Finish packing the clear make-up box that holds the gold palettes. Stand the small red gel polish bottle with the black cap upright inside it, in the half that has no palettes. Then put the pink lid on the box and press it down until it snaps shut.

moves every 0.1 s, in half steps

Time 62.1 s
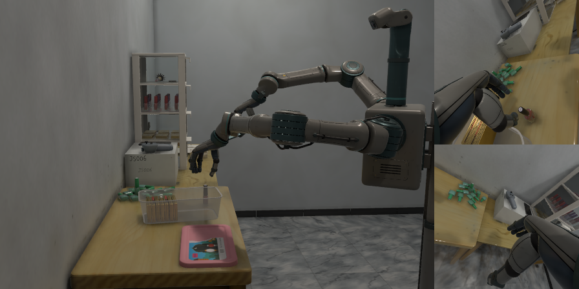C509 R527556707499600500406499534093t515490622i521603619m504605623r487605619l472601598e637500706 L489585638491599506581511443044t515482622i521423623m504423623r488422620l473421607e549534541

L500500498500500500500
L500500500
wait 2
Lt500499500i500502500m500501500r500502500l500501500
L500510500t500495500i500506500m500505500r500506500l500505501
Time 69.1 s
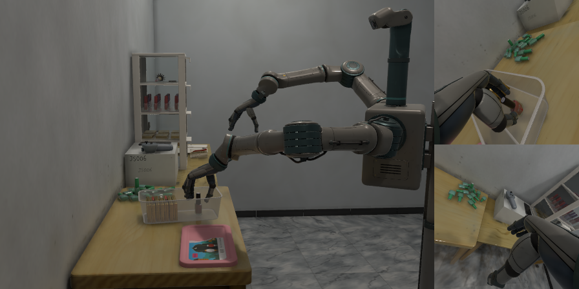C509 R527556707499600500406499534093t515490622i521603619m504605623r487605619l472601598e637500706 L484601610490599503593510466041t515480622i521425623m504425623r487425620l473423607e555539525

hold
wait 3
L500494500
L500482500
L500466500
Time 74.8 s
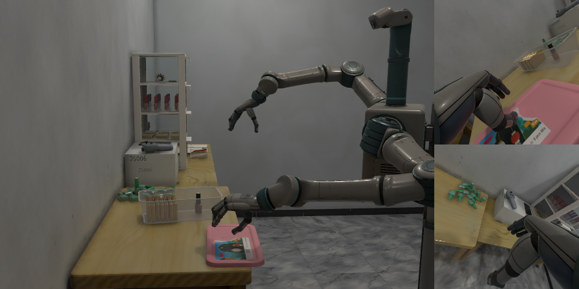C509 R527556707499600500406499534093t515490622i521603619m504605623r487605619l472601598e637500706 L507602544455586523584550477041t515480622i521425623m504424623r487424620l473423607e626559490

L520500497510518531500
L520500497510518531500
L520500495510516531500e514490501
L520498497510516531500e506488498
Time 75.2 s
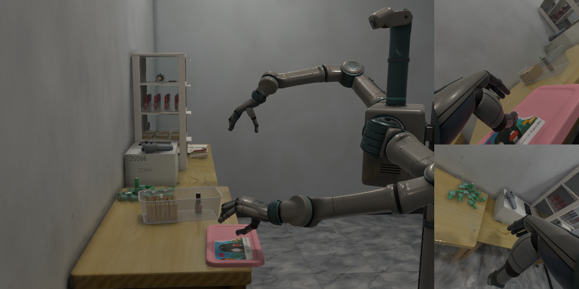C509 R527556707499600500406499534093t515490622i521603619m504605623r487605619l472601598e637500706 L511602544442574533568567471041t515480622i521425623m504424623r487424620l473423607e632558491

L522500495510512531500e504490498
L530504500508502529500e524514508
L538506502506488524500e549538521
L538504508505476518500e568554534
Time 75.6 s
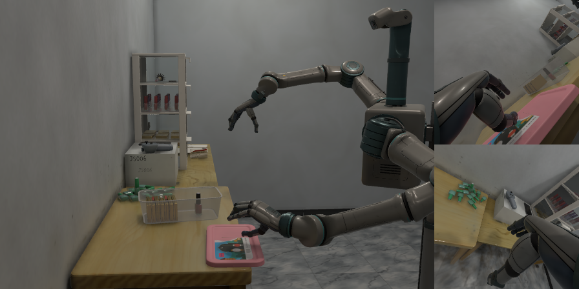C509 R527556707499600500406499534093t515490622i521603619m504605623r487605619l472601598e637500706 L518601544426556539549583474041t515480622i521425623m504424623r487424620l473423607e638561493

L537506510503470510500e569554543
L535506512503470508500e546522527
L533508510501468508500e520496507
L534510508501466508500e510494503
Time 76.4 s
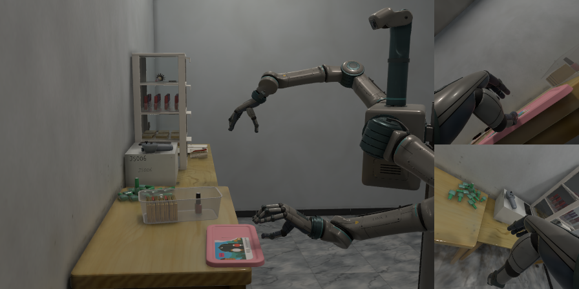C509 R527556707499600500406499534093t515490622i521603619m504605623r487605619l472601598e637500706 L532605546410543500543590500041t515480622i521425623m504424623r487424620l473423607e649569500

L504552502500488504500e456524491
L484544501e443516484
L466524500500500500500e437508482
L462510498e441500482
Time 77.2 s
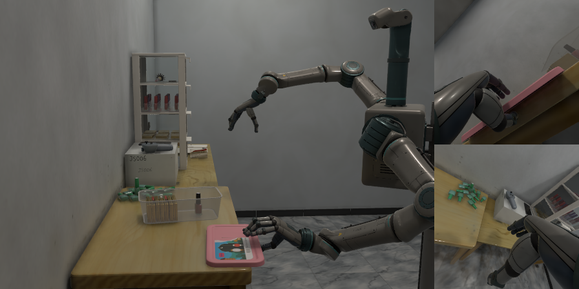C509 R527556707499600500406499534093t515490622i521603619m504605623r487605619l472601598e637500706 L525614546409542495541591502041t515480622i521425623m504424623r487424620l473423607e630572495

hold
L498500496500502498500t500495500i500504500m500504500r500506500l500505500
L497500492
L497500490500504500500t500495500i500504500m500504500r500506500l500504500
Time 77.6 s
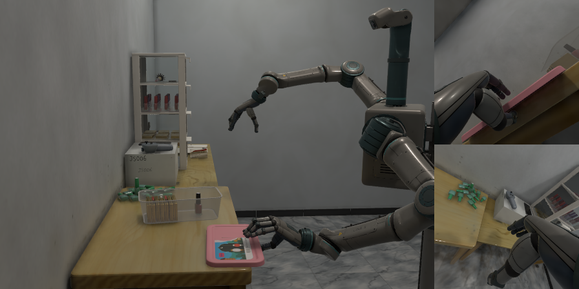C509 R527556707499600500406499534093t515490622i521603619m504605623r487605619l472601598e637500706 L524614545409542496542591502034t515477622i521428623m504427623r487429620l473427607e630571494

L497500490500504500500t500496500i500504500m500504500r500506500l499507500
Lt500497500m500504500r500506500l499508500
Lt500497500i500504500m500504500r500506500l500506500
Lt500496500i500504500m500504500r500506500l500505500
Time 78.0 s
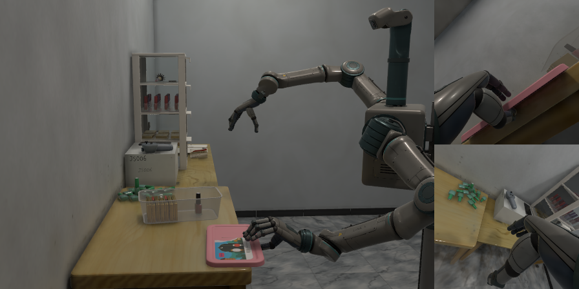C509 R527556707499600500406499534093t515490622i521603619m504605623r487605619l472601598e637500706 L524614544409542497542591502026t515473622i521432623m504432623r487436620l472435607e629569493

Lt500496500i500504500m500504500r500506500
Lt500496500i500504500m500504500r500506500l500504500
Lt500496500i500504500m500504500r500506500
Lt500496500i500504499m500504500r500506500l500503500
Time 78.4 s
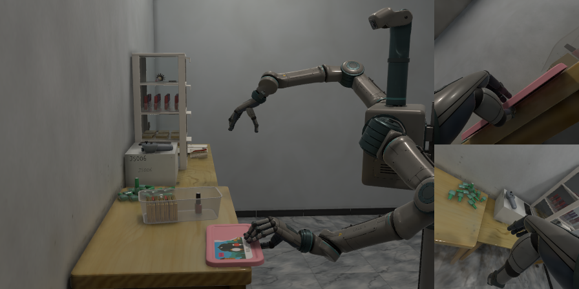C509 R527556707499600500406499534093t515490622i521603619m504605623r487605619l472601598e637500706 L524614544409542497542591502017t515469622i521437623m504437623r487443620l472439607e629569493

Lt500496500i500504499m500504500r500505500l500503500
Lt500498500m500504500
Lt500501500i500500501m500504500r500501499l500503500
Lm500504500l500503500
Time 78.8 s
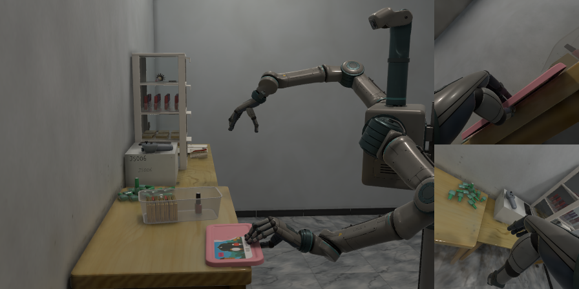C509 R527556707499600500406499534093t515490622i521603619m504605623r487605619l472601598e637500706 L524614544409542497542591501011t515467622i521440622m504442623r487446620l472442608e629569493

Lm500504500l500503500
Li500503499m500504500l500503499
Li500504499m500505500
L500498500m500499500l500501500
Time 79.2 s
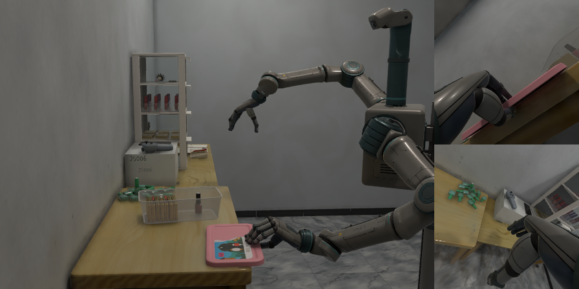C509 R527556707499600500406499534093t515490622i521603619m504605623r487605619l472601598e637500706 L524614544409542497542591502010t515469622i521442622m504446623r487446619l472446607e629569493

L500490500i500498501l500499500
L500482500i500498501
L500478500l500501500
L500476500i500504499l500501500
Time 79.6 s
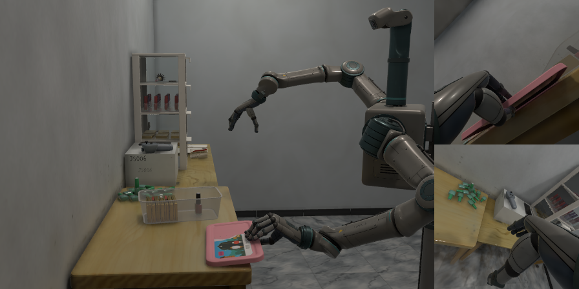C509 R527556707499600500406499534093t515490622i521603619m504605623r487605619l472601598e637500706 L524610544409542497542591501011t515469622i521441622m504444623r487447619l472446607e630567493

L500466498t500499500
L498458498500502500500i500504499
L488450499498504500500i500503499
L476440498500506500500
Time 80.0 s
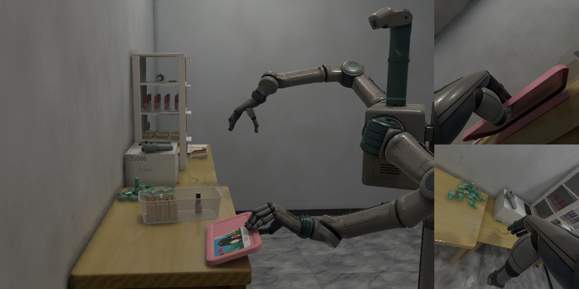C509 R527556707499600500406499534093t515490622i521603619m504605623r487605619l472601598e637500706 L523601544410543499543590500008t515468622i521446621m504444623r487447619l472446607e631562491

L458428497500510500500t500496500i500498501m500501500e498472494
L444420498498512502500t501483495i500504499m500504499r500501500e490476493
L438420504498516502500t503472487i499511495m501508496r501503499l500501500e478478493
L431424516500520500500t505467481i499519492m501509495r501504498
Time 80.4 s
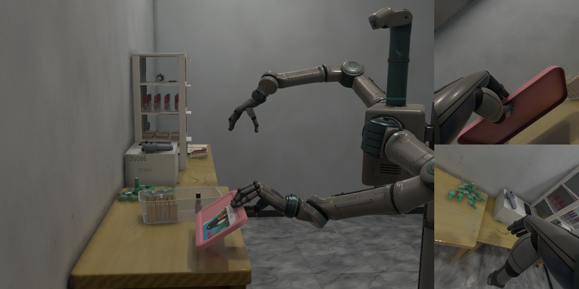C509 R527556707499600500406499534093t515490622i521603619m504605623r487605619l472601598e637500706 L512585544410542507542591496000t515461621i521445621m504447622r487447619l472446607e629556490

L426442535500526500500t504472484i499519492r501505498
L424462553498530502500t504473485i500521491m500508496l500502500
L426478565498532502500r500502499
L427486569500532502500
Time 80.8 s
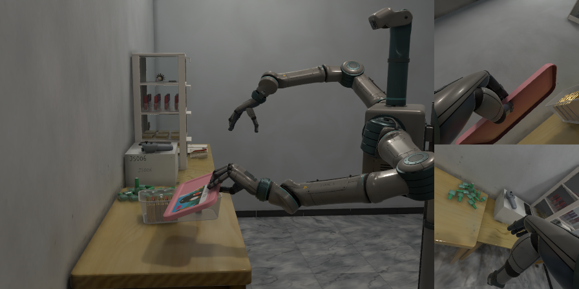C509 R527556707499600500406499534093t515490622i521603619m504605623r487605619l472601598e637500706 L495575555413542526540591486000t516460620i519446621m504449621r488450618l472448607e613553489

L436492564500534502500m501506497r500501500
L447496553498536502500
L455498539498538502500
L464498528498538502500
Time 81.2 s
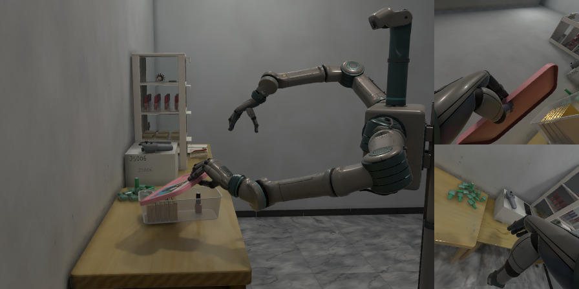C509 R527556707499600500406499534093t515490622i521603619m504605623r487605619l472601598e637500706 L483574568423541548533591475000t516460620i519446621m504449621r488450619l472449606e595550492

L475502518498536502500
L479502515500536502500t503473485m501507497r500503499
L481502513500538500500
L483504511498538500500
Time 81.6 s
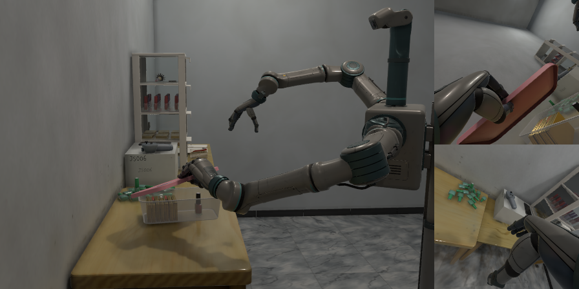C509 R527556707499600500406499534093t515490622i521603619m504605623r487605619l472601598e637500706 L479574572436541565525591467000t516460620i519446621m504449621r488450618l472449606e584547496

L483502511498538500500
L483502513498538500500
L481504513498536502500
L481504513500536502500
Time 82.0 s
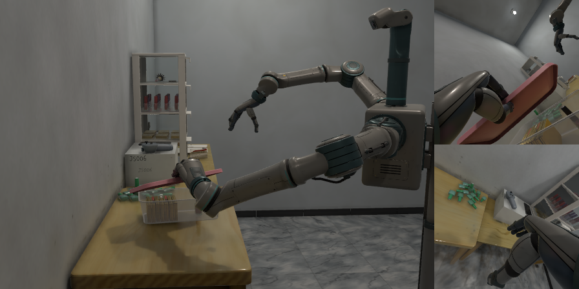C509 R527556707499600500406499534093t515490622i521603619m504605623r487605619l472601598e637500706 L476574576460542581512590459000t516460620i519446621m505449621r487451619l472449606e571545505

L481504513500536500500e431492570
L483502511498532500500i500521490e431492576
L485498509500524502500t502474486e449496569
L492498505500514502500e469500546
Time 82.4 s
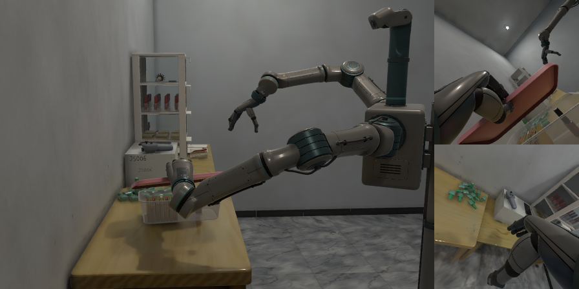C509 R527556707499600500406499534093t515490622i521603619m504605623r487605619l472601598e637500706 L473575578480543588502590457000t516460620i521446621m505449622r487450619l472449606e557544520

L496498502500508500500
L500498500
hold
hold
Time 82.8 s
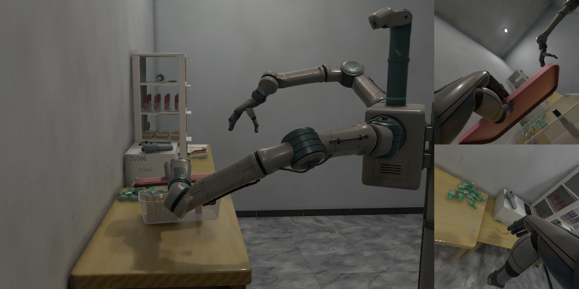C509 R527556707499600500406499534093t515490622i521603619m504605623r487605619l472601598e637500706 L473575579483543589500590456000t516460620i521446621m505449621r487450619l472449606e555544523

hold
R500502500 L500498500
R500506500e500506498 Le502502496
R500514500e500514498 Le504506494
R500520500e500522500 Le505510492
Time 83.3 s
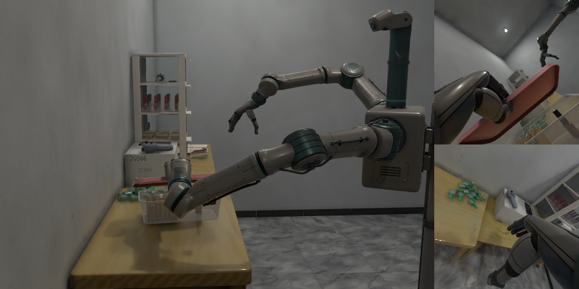C509 R527559707499600500406499534093t515490622i521603619m504605623r487605619l472601598e637501706 L473575579483543589500590457000t516460620i521446621m505449621r487450619l472449606e556545523

R500526500e500528500 L498498500e505512492
R500532500e500534500 Lr501504498e507516490
R500536500e500538500 Le507518490
R500538500e500538500 Le507518490
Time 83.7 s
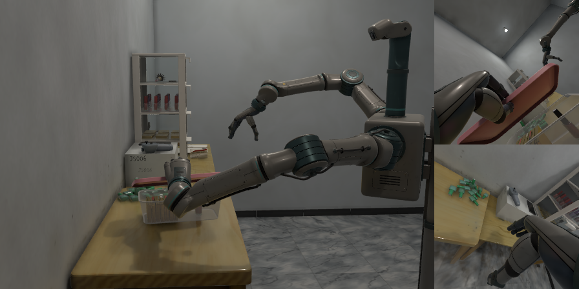C509 R527566707499600500406499534093t515490622i521603619m504605623r487605619l472601598e637508706 L473575579483543589500590456000t516460620i521446621m505449621r488451618l472449606e557548521

R500540500e500540500 L500500500e507518492
R500538500e500540500 Lt501474487r501503499e507520492
R500536500e500538500 Le507520492
R500532500e500534500 L500500500e506518494
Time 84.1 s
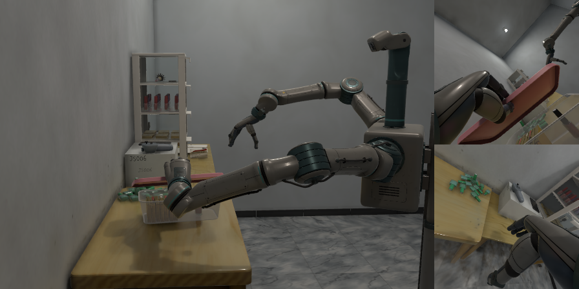C509 R527574707499600500406499534093t515490622i521603619m504605623r487605619l472601598e637517706 L473575579483543589500590456000t516460621i521447621m505449621r488450619l472449606e558553520

R500528500e500528500 Le504516496
R502522500e500522500 Le504512496
R502516500e500514500
R500508500e498508498 L500500500
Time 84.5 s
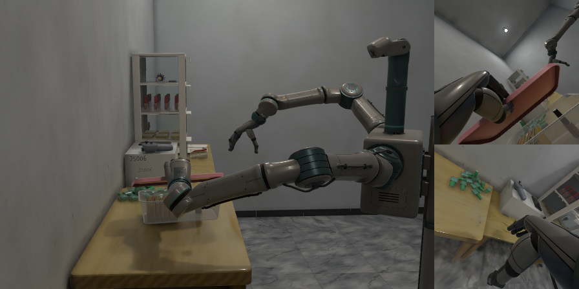C509 R527579707499600500406499534093t515490622i521603619m504605623r487605619l472601598e637522706 L473575579483543589500590456000t516460621i521447621m505449621r488450619l472449606e559556519

Re498502498
hold
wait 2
L502506504500502500500
L501512510500508500500
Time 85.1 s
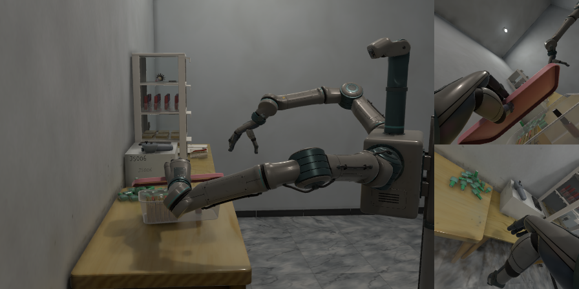C509 R527579707499600500406499534093t515490622i521603619m504605623r487605619l472601598e637522706 L473575579484543589500590456000t516460621i521447621m505449621r488450619l472449606e559556519

L503518514500512500500
L503526516500514500500
L501528510
L500526504500504500500e489508521
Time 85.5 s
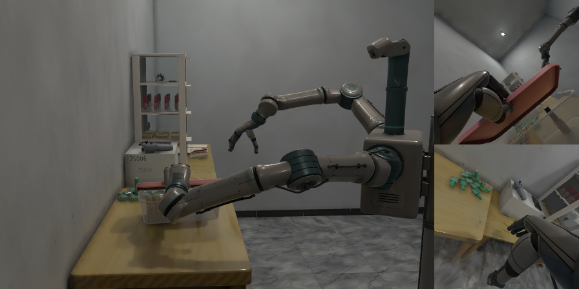C509 R527579707499600500406499534093t515490622i521603619m504605623r487605619l472601598e637522706 L474579582491543590496590456000t516460621i521447621m505449621r488450619l472449606e555559526

L502514500e493500512
hold
L500500500
hold
Lt501475487m500506497r500504498
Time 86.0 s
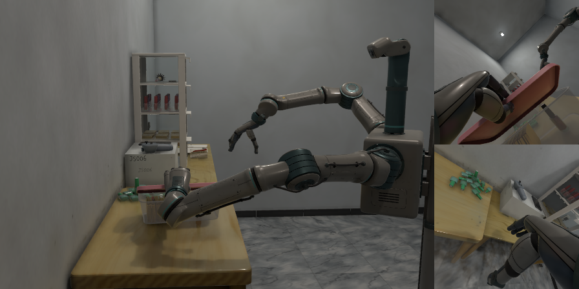C509 R527579707499600500406499534093t515490622i521603619m504605623r487605619l472601598e637522706 L474582582492543590496590457000t516460621i521447621m505449621r488450619l472449606e554559527

hold
hold
L500506500
L500514500
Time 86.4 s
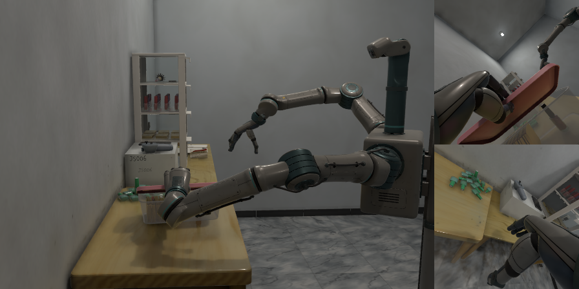C509 R527579707499600500406499534093t515490622i521603619m504605623r487605619l472601598e637522706 L474583582492543590496590456000t516461621i521447621m504449621r487451618l472449606e554559527

L498518500
L498516500e495504512
L500510500500500498500e495498510
hold
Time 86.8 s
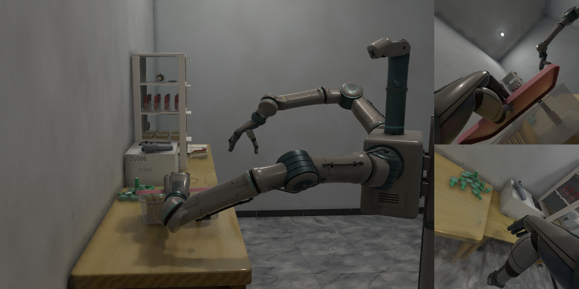C509 R527579707499600500406499534093t515490622i521603619m504605623r487605619l472601598e637522706 L474585582492543590496590457000t516461621i521447620m504449622r487451618l472449606e553560529

hold
hold
hold
L500494502
L500488502
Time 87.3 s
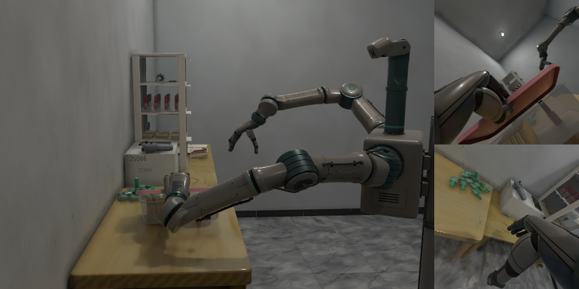C509 R527579707499600500406499534093t515490622i521603619m504605623r487605619l472601598e637522706 L474585582492543590496590457000t516461621i521447620m504449622r487451618l472449606e553560529

L500486500e500488502
L500488498e498486506
L502490500500502500500t500475488r501504498e497490508
L504496502500504500500e495496510
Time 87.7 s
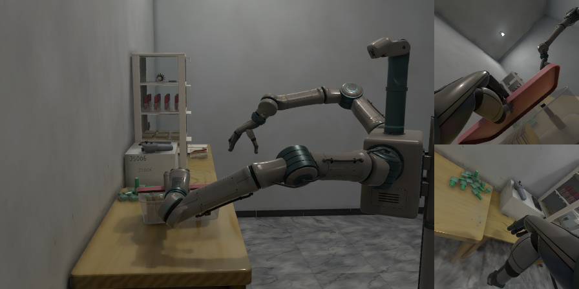C509 R527579707499600500406499534093t515490622i521603619m504605623r487605619l472601598e637522706 L474583582493543590496590457000t516461621i521447620m504449621r487451618l472449606e553557530

L502504502e495500510
L500510500e495502510
L500514498e495506508
L500516500e497506508
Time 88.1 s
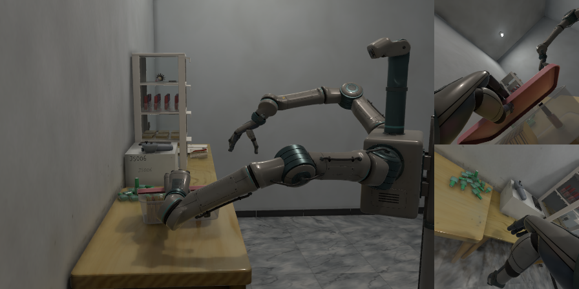C509 R527579707499600500406499534093t515490622i521603619m504605623r487605619l472601598e637522706 L474584582494543590496590457000t516461621i521447620m504449621r488451618l472449606e552558532

hold
L500504500
L500502500500500500500
hold
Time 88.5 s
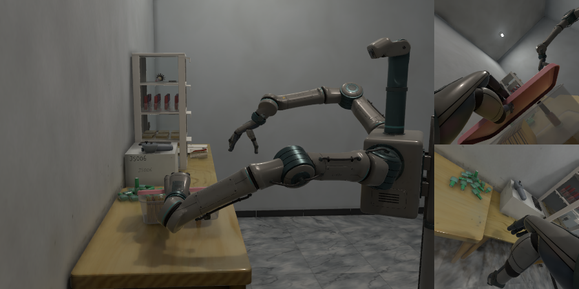C509 R527579707499600500406499534093t515490622i521603619m504605623r487605619l472601598e637522706 L474585582494542590495590457000t516461621i521447620m504449621r488451618l472449606e551558533

hold
L500494500
L500490500
L500490500498498500500e502482502
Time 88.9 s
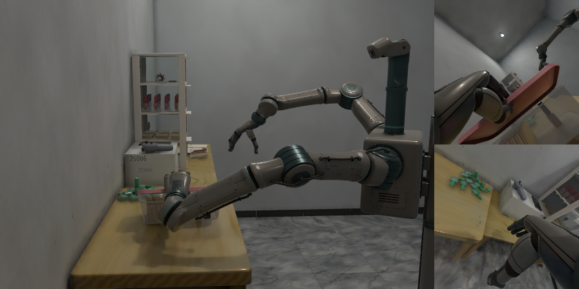C509 R527579707499600500406499534093t515490622i521603619m504605623r487605619l472601598e637522706 L474584582494543590496590457000t516461621i521447620m504449621r488451618l472449606e552558532

L500494500e502484504
L500496500500498500500e500492500
hold
hold
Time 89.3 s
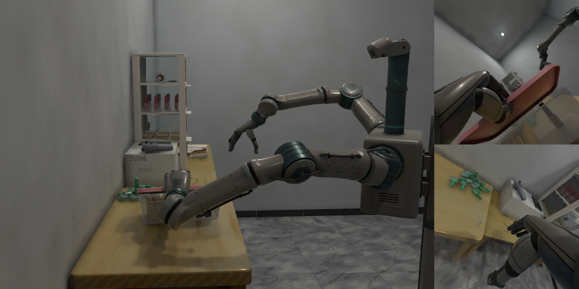C509 R527579707499600500406499534093t515490622i521603619m504605623r487605619l472601598e637522706 L474584582492543590496590457000t516461621i521447620m504449621r488451618l472449606e552555533

hold
hold
L500508500t500487495i499510496m500503499r500502499
L500518500t500501500i500501500m501500500r500499500
L500524500t500502500i500498501m500498500r500498500l500498500e491512513
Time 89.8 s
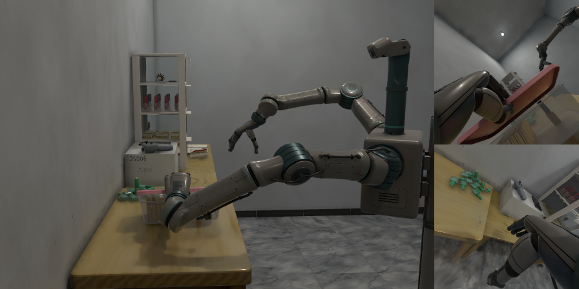C509 R527579707499600500406499534093t515490622i521603619m504605623r487605619l472601598e637522706 L474586582492543590496590457001t516463621i521446621m505448622r487450618l472449606e551556533

L500526500t500504500i501496501m500496500r500496500l500496501e491512515
L500526500t500509499i500489501m499487500r499486500l500487501
L500526500t500522500i500480502m500473501r500476502l499476501
L500524500t500519500i500484501m500482500r500481501l500480500
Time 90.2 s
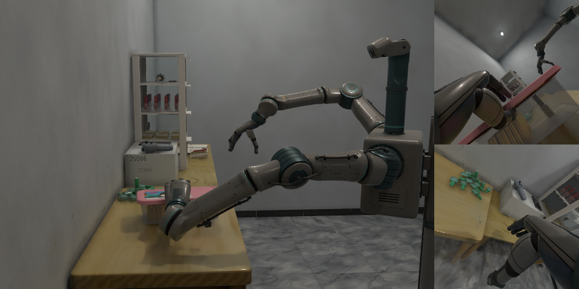C509 R527579707499600500406499534093t515490622i521603619m504605623r487605619l472601598e637522706 L474592582492543590496590457033t516478622i521431623m504429623r487432620l472430608e550560535

L500522496t499511501i500488500m500488500r501490500l501489499
L503514478r500494499l501493499
L509504458t500499501i500497500r500495500
L511500451498498498500t500498500e509490483
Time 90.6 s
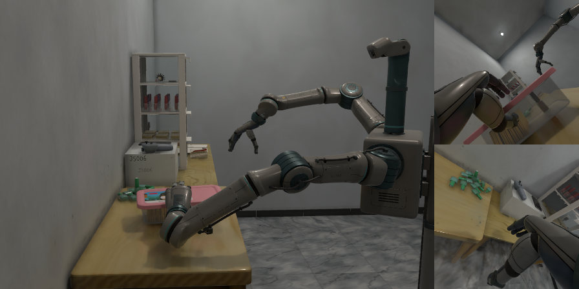C509 R527579707499600500406499534093t515490622i521603619m504605623r487605619l472601598e637522706 L475594576492543590497590457046t515484622i521423623m504423622r487423619l473420607e550562534

L509494458494496498500e507478484
L501490482490492495500
L498486506486490493500
L495486516482488493500
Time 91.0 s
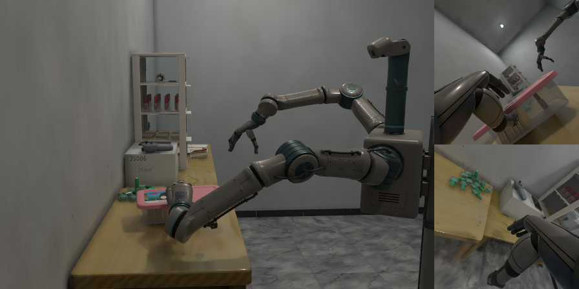C509 R527579707499600500406499534093t515490622i521603619m504605623r487605619l472601598e637522706 L475592573488551585503586449045t515482622i521423623m504422622r487422620l473420607e553554531

L495486518482488493500
L495486518484488493500
L493488520486490493500
L492492528490494495500
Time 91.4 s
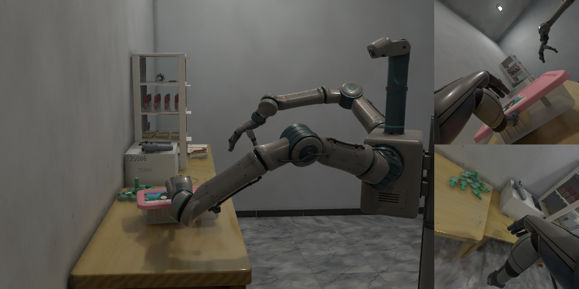C509 R527579707499600500406499534093t515490622i521603619m504605623r487605619l472601598e637522706 L474590577485560578512580441045t515482622i521423623m504422622r487422620l473420607e555544532

L494498536
L491500540
L491500540
L494500532
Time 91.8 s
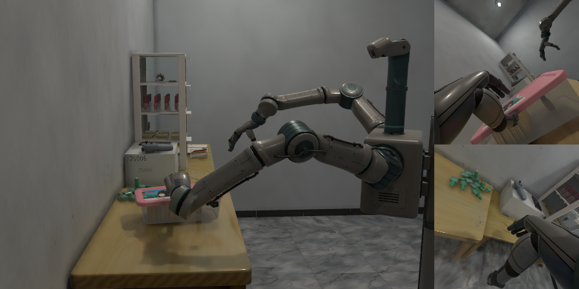C509 R527579707499600500406499534093t515490622i521603619m504605623r487605619l472601598e637522706 L472590586485561577512579440045t515482622i521423623m504422622r487422620l473420607e554542536

L496500524
L497500520
L497500516
L497500510
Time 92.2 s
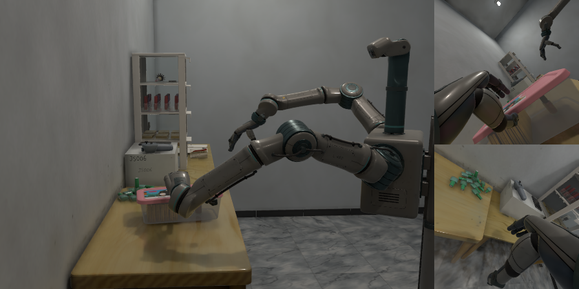C509 R527579707499600500406499534093t515490622i521603619m504605623r487605619l472601598e637522706 L472590589484561577512579440045t515483622i521423623m504422622r487422620l473420607e553542538

L500500502
L501496490
L503490482
L503478486
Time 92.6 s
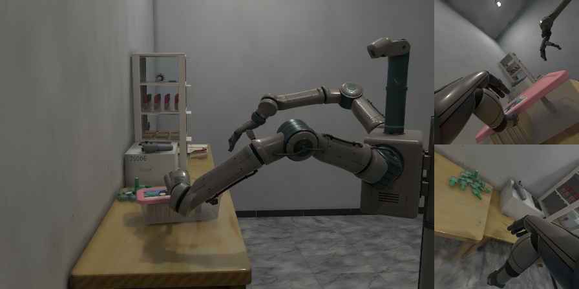C509 R527579707499600500406499534093t515490622i521603619m504605623r487605619l472601598e637522706 L472588587484561578513579440045t515482622i521423623m504422622r487422620l473420607e554541537

L503472492
L500480498
hold
hold
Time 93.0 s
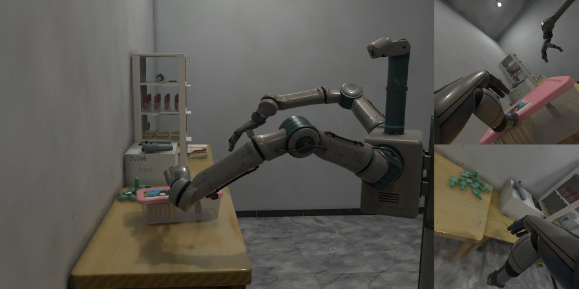C509 R527579707499600500406499534093t515490622i521603619m504605623r487605619l472601598e637522706 L472585587484561577512579440045t515482622i521423623m504422622r487422620l473420607e555539537

hold
L492498497500494500500
L482498495500488500500
L469498490500478500500
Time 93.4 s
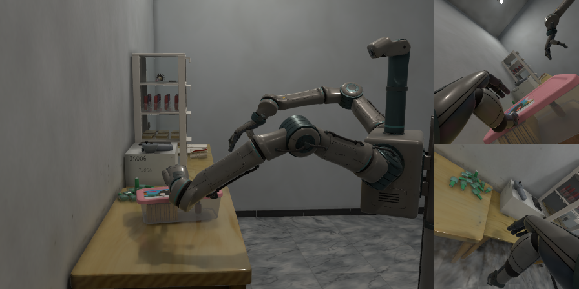C509 R527579707499600500406499534093t515490622i521603619m504605623r487605619l472601598e637522706 L469584586480561576516579441045t515482622i521423623m504422622r487422620l473420607e555539537

L455500487498470500500
L447500485498466502500e504496494
L443498484500464502500
L441498484500462500500
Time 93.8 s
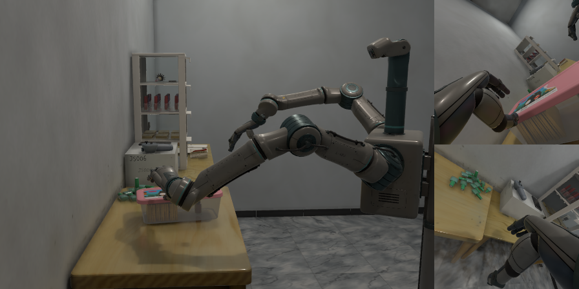C509 R527579707499600500406499534093t515490622i521603619m504605623r487605619l472601598e637522706 L457584582461561569530579447045t515482622i521423623m504422622r487422620l473420607e556538536

L437498486498460500500
L424504491498462502500
L412510498500468502500
L411516506500476500500
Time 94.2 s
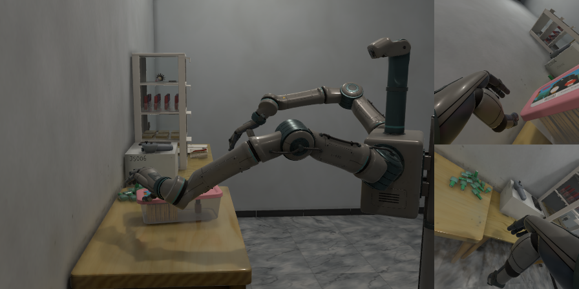C509 R527579707499600500406499534093t515490622i521603619m504605623r487605619l472601598e637522706 L439585581446562557543579456045t515482622i521423623m504422622r487422620l473420607e552542541

L425518511498484500500
L457514519498490502500
L482510523
L495504516
